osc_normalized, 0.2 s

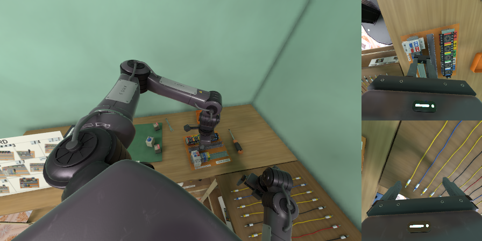R 431 -103 59, 0 0 -100, 0 -100 0, 110. L 437 203 142, 0 0 -100, 78 63 0, 21. Base. Head 43 48. Camera 113 55 715, 49 46 -75, 68 -73 0

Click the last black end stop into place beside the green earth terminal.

[0.000, 0.000, 0.000, 0.000, 0.000, 0.000, -1.00, 0.165, -0.221, -0.077, 0.009, 0.008, 0.219, 1.00, 0.000, 0.000, 0.000, 0.000, 0.000]
